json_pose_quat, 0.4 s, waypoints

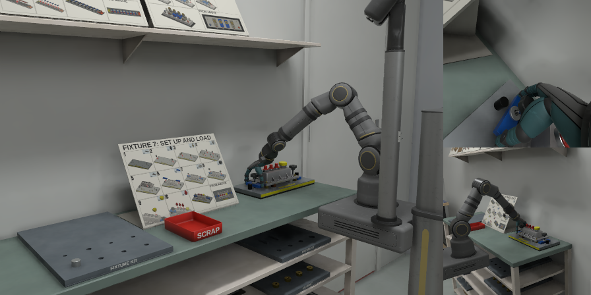R 544 121 42, 0 0 -100, 100 5 0, 74, tips 12 -3 104, 18 84 105, 4 85 105. Base. Camera -634 1307 463, 75 -64 -16, -65 -76 -1
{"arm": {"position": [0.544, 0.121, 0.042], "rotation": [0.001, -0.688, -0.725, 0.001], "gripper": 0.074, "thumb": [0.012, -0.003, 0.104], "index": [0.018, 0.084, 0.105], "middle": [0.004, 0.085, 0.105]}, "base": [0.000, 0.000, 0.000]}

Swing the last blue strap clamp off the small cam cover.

{"arm": {"position": [0.545, 0.121, 0.035], "rotation": [0.000, -0.688, -0.725, 0.001], "gripper": 0.059, "thumb": [0.012, 0.025, 0.103], "index": [0.018, 0.064, 0.106], "middle": [0.003, 0.076, 0.105]}}
